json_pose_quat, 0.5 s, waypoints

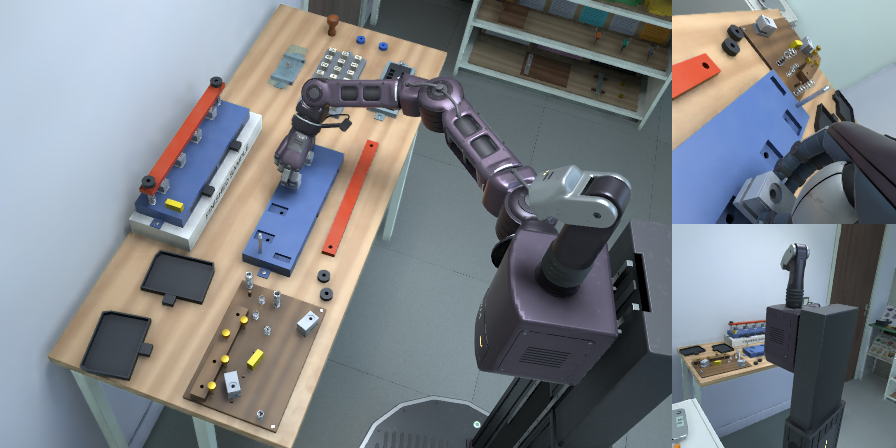R 513 -395 65, 17 -3 -99, 22 98 1, 18, tips 13 23 104, 21 53 105, 5 54 105, -8 35 47, -18 35 43. Base. Camera 381 614 1284, 1 -59 -80, -99 -13 8
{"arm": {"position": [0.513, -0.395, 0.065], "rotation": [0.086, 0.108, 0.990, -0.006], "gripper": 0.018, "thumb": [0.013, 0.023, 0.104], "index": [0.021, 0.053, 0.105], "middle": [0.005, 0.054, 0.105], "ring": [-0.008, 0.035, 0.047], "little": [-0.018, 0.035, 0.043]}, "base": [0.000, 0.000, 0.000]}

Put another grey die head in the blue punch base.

{"arm": {"position": [0.515, -0.407, 0.061], "rotation": [0.087, 0.104, 0.991, -0.010], "gripper": 0.003, "thumb": [0.015, 0.048, 0.094], "index": [0.018, 0.041, 0.101], "middle": [0.004, 0.041, 0.100]}}
